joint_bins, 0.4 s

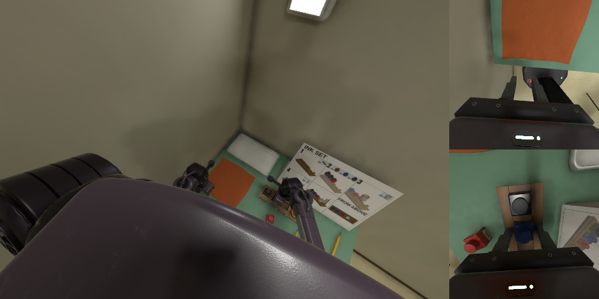R joints 2 5 -16 71 -18 -71 -45, 417 -146 42, -1 0 -100, 98 -20 -1, 54. L joints -35 1 -2 116 -3 -81 -6, 270 214 141, 0 0 -100, -20 -98 0, 32. Torso joints 944. Base. Camera 115 29 880, 47 22 -85, 42 -91 0

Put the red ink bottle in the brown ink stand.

119 126 137 157 119 107 130 125 128 128 128 128 128 128 128 74 128 128 128 128
